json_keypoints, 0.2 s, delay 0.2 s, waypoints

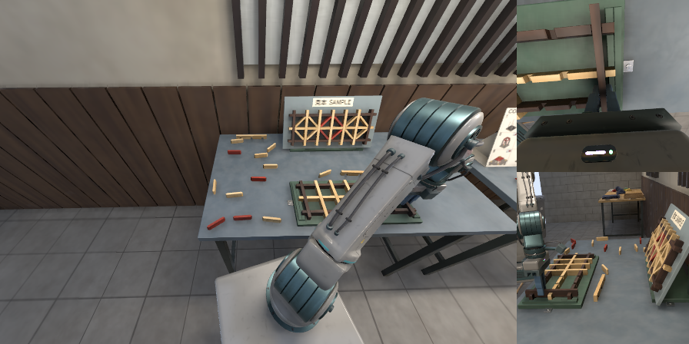R 209 -530 46, 0 0 -100, -25 -97 0, 11. Base. Camera 0 127 622, 66 -19 -73, -28 -96 0
{"arm": {"points": [209.4, -529.7, 165.6, 213.4, -515.2, 45.6, 205.5, -545.3, 45.7]}, "base": [0.0, 0.0, 0.000]}

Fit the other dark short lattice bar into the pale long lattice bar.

{"arm": {"points": [209.4, -529.7, 157.6, 215.1, -508.9, 37.5, 203.9, -551.6, 37.7]}}
